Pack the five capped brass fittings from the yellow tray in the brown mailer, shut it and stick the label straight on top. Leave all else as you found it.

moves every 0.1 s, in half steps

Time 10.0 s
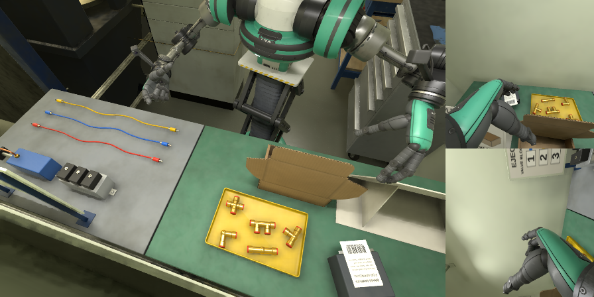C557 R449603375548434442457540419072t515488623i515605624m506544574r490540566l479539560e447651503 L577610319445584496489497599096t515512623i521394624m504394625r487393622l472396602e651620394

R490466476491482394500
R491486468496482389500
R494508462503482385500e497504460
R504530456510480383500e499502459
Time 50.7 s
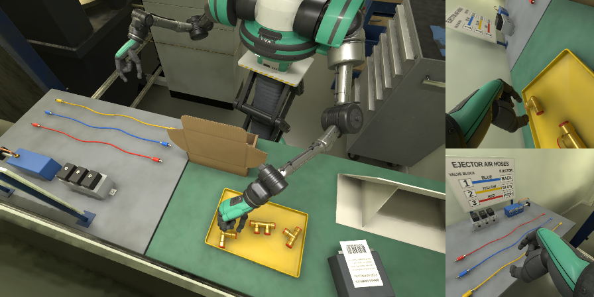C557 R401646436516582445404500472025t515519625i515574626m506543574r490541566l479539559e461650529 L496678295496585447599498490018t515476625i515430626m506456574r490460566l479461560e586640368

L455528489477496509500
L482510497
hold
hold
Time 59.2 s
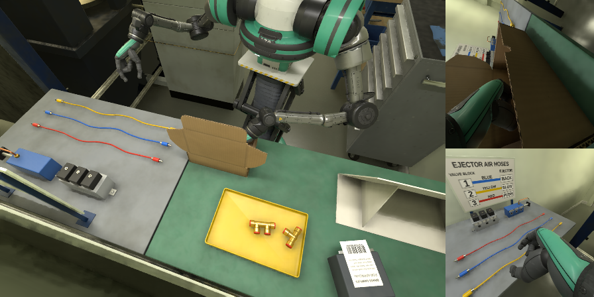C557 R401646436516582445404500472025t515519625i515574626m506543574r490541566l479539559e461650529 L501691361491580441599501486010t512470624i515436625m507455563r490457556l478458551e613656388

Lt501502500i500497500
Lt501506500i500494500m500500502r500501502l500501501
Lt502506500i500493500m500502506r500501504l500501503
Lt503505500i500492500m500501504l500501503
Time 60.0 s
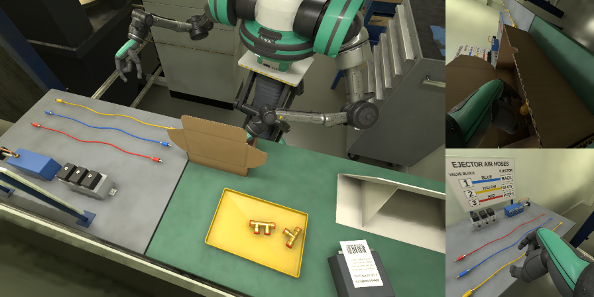C557 R401646436516582445404500472025t515519625i515574626m506543574r490541566l479539559e461650529 L501686361491581441599501486020t516477624i515428626m506457573r490460565l478461558e613655387

L510404501495490496500t501483496i502516496m500500498r500500498l501500499
L518412503490482494500t499500500i500501500m500500501r500500501l500500501
L526436505486474492500i499496501
L533462504482468489500t499509502l500500502
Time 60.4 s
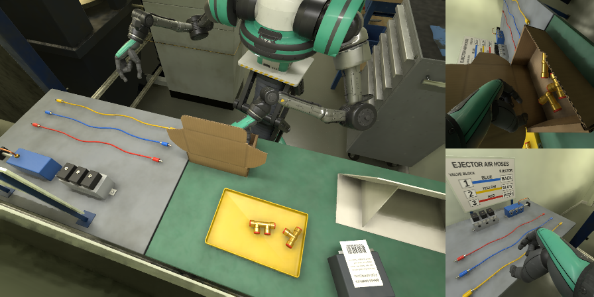C557 R401646436516582445404500472025t515519625i515574626m506543574r490541566l479539559e461650529 L506671362503576435600496500014t515474624i516432625m506457574r490460566l478461560e609654385

L540480502480466486500
L546488499480466486500
L550492494481464488500
L557496490484464488500
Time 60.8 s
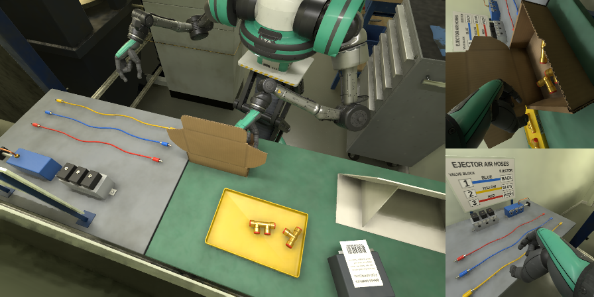C557 R401646436516582445404500472025t515519625i515574626m506543574r490541566l479539559e461650529 L516668361525566430596490525017t515475624i515431625m506457574r490460566l478461560e606657386

L563500482486462487500
L572502472488462488500
L580504458493462492500
L589504446500464496500
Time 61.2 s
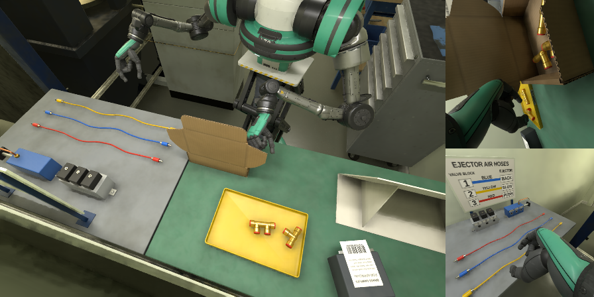C557 R401646436516582445404500472025t515519625i515574626m506543574r490541566l479539559e461650529 L532668355546560435586487549017t515475624i515431625m506457574r490460566l478461560e609656387

L591506433508466498500
L590506424517470502500e559466491
L585504416524476505500
L579504410527480507500
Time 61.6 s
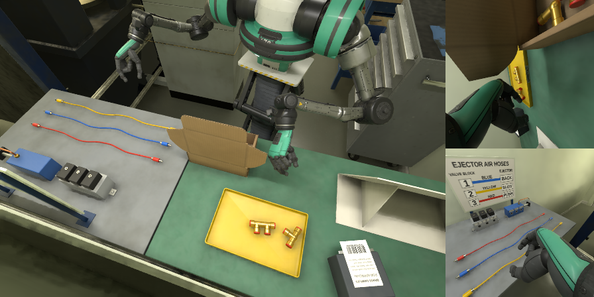C557 R401646436516582445404500472025t515519625i515574626m506543574r490541566l479539559e461651529 L550669340556568453576481563017t515475624i515431625m506457574r490460566l478461560e621650386

L572504405530482508500
L567504401533486509500
L561504398534488510500
L549506393530492512500
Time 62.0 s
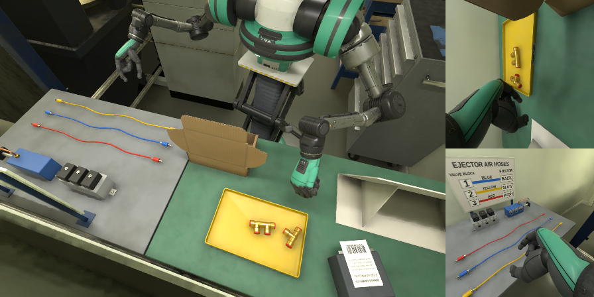C557 R401646436516582445404500472025t515519625i515574626m506543574r490541566l479539559e461651529 L563671320555580476571470564017t515475624i515431625m506457574r490460566l478461560e627644384

L526508390525494515500
L498510393515496517500
L460510415495494515500
L429512442475492512500
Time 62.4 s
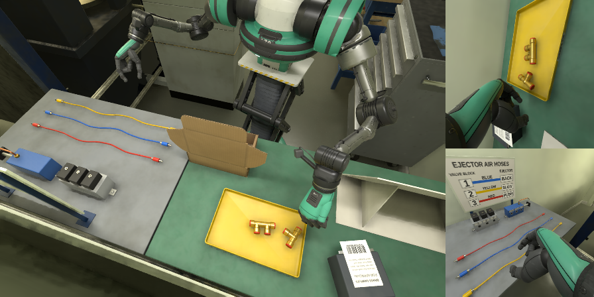C557 R401646436516582445404500472025t515519625i515574626m506543574r490541566l479539559e461651529 L561673301547587484571474566017t515475624i515431625m506457574r490460566l478461560e618643378

L415514469465488511500
L416522487463486508500
L422536497465484507500
L434542502469486506500
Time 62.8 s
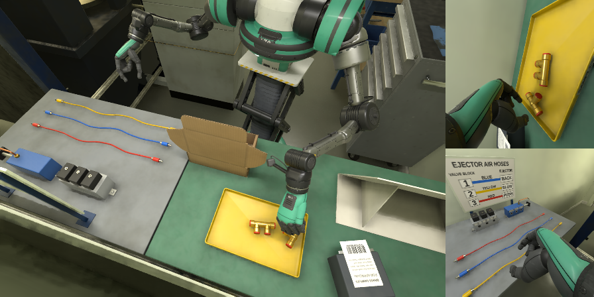C557 R401646436516582445404500472025t515519625i515574626m506543574r490541566l479539559e461650529 L545678297544584469564495577017t515475624i515431625m506457574r490460566l478461560e608649378

L461530504481492504500
hold
hold
L498498501498500501500
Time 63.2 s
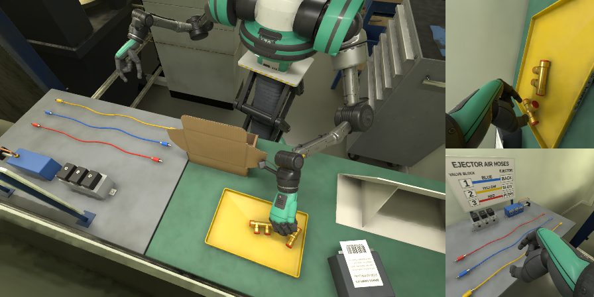C557 R401646436516582445404500472025t515519625i515574626m506543574r490541566l479539559e461650529 L542681297544583465562500578017t515475624i515431625m506457574r490460566l478461560e605652380

hold
hold
L502520487t500504500i500496500
L502538476t500506500i500494500
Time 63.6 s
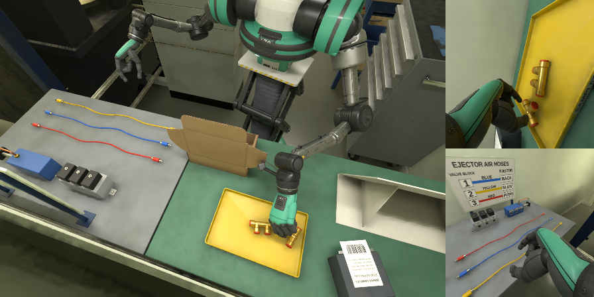C557 R401646436516582445404500472025t515519625i515574626m506543574r490541566l479539559e461650529 L542683295544583465562500578019t515477624i515429625m506457574r490460566l478461560e604652380

L506550475t500506500
L508546486
L507532496
hold
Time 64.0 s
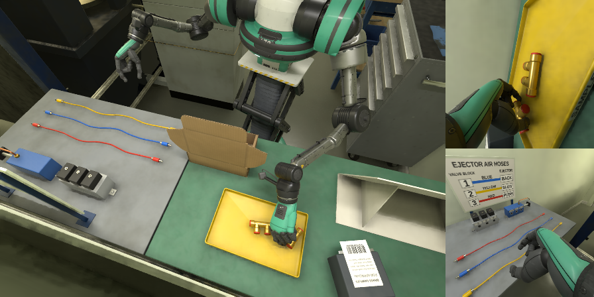C557 R401646436516582445404500472025t515519625i515574626m506543574r490541566l479539559e461651529 L543691292544583465562500578026t515482624i515425625m506457574r490460566l478461560e603653381

hold
hold
L500496500498500497500t500496500i499502500
L500494500497500495500t500491500i499508500
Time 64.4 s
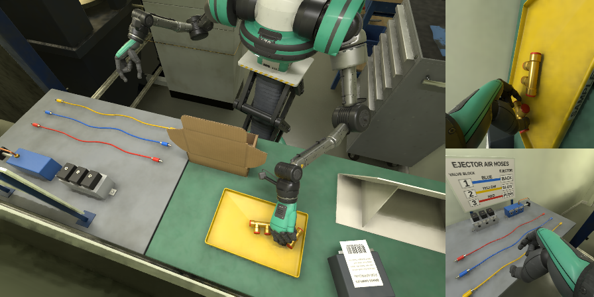C557 R401646436516582445404500472025t515519625i515574626m506543574r490541566l479539559e461651529 L543690292545582464562500578024t515480624i515426625m506457574r490460566l478461560e603653381

L500494500499500498500t500488500i500511500
L500498500502500503500t500497500i501502500
Lt501488497i502513497m500500499r500500498l500500499
Lt502474491i504526491m500500497r500500497l501500497
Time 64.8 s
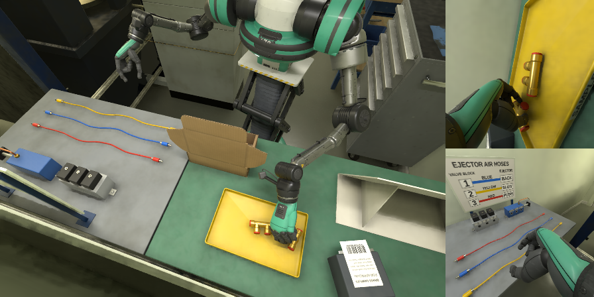C557 R401646436516582445404500472025t515519625i515574626m506543574r490541566l479539559e461651529 L543690292544582465562500578010t516471623i516435624m506457574r490460565l478461559e603653381

Lt503467487i505533487r500500497
L500498500t502475490i503524490m500500497r500500497l501499497
L500490500t501483495i502516495m500500497r500500497
L502478499t501490497i502509497m500500497r500500497l500500498
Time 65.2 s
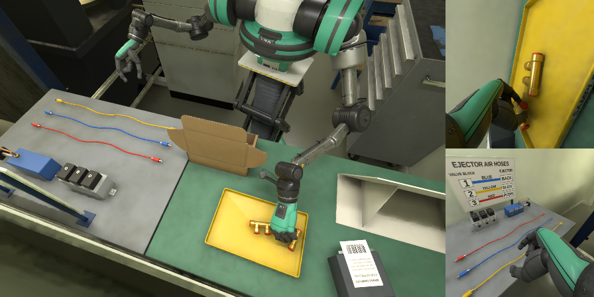C557 R401646436516582445404500472025t515519625i515574626m506543574r490541566l479539559e461651529 L543689292544582465562500578007t515469623i515438624m506457569r490460562l479460556e603653381

L509456495m500500497r500500497l500500498
L516438491t501487496i502511496m500500497l500500498
L521426488t501488496i502512496m500500497r500499497l500499498
L522428490t501485495i502515495m500500497l500499498
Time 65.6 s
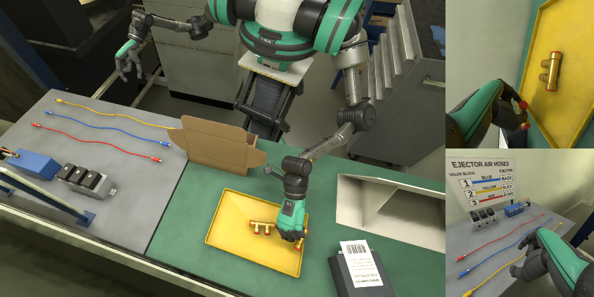C557 R401646436516582445404500472025t515519625i515574626m506543574r490541566l479539559e461651529 L546677291544582464562500578007t516469623i516437624m506457566r490459558l478459553e606650379

L515452494t501481494i502518494r500499498l500499498
L505480497t502478492i503521492m500499498r500499498
Lt502475490i504524490l500499499
Lt503473489i505527488m500499499r500499499
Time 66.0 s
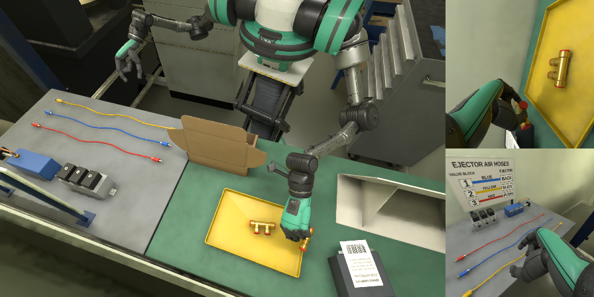C557 R401646436516582445404500472025t515519625i515574626m506543574r490541566l479539559e461651529 L547673290544582465562500578007t516468623i515437624m506456563r490458556l478458551e607648377

L500498507500502500500r499498499
L502486543504516502500t503470488i506529487
L503472581508530502500t503470487i505529487
L504464602511536503500e578484522
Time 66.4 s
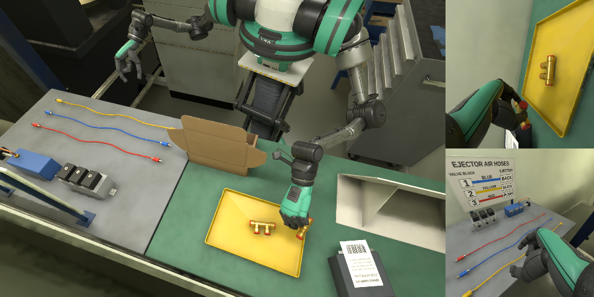C557 R401646436516582445404500472025t515519625i515574626m506543574r490541566l479539559e461651529 L547670300538584462572499569006t516468623i516438624m506455563r489457556l478458551e613648380

L501464606513538502500
L499466605515538503500
L498468603518538503500
L496470604520536502500
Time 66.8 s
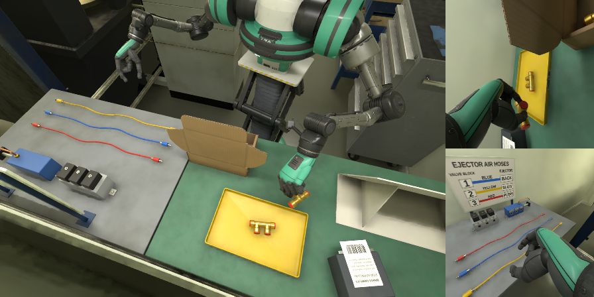C557 R401646436516582445404500472025t515519625i515574626m506543574r490541566l479539559e461650529 L546664321526589462588494547006t515468623i516438625m506455563r489457556l478458551e627644384

L495470602522534501500
L490472603526532501500
L485474601529532502500
L477476599529530502500
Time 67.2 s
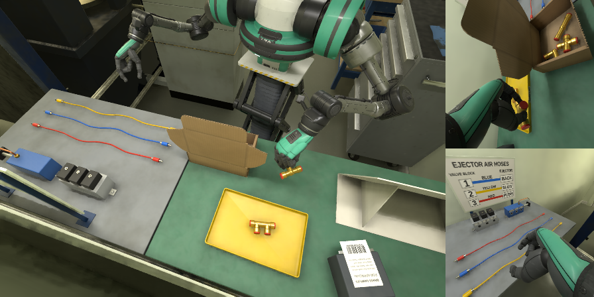C557 R401646436516582445404500472025t515519625i515574626m506543574r490541566l479539559e461650529 L544659343518594472596489525006t515468623i516438625m506455563r489457556l478458551e632640386

L467480598529530502500
L450486594527528503500
L433494588523526503500
L414502571508524507500
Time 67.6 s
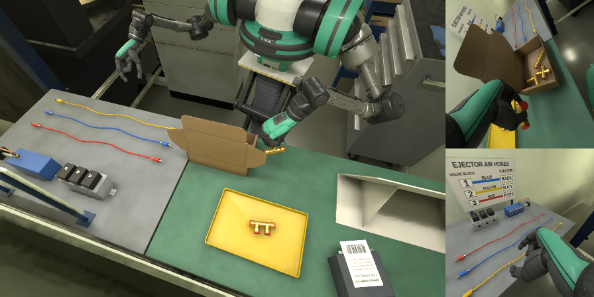C557 R401646436516582445404500472025t515519625i515574626m506543574r490541566l479539559e461650529 L532657361512598485599488504006t515468623i516438625m506455563r489457556l478458551e626643383

L402508555496522509500
L395514538485522514500
L395518526477522516500
L401524516470522515500
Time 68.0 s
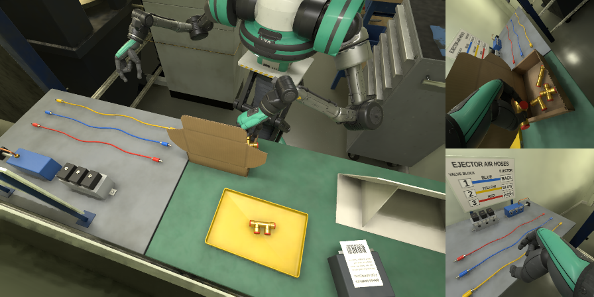C557 R401646436516582445404500472025t515519625i515574626m506543574r490541566l479539559e461650529 L511660368501596472599496490006t515468623i516438625m506455563r489457556l478458551e611649380

L407528508467520515500e449528511
L414534504466520513500
L421542500466520513500
L436562498469522511500
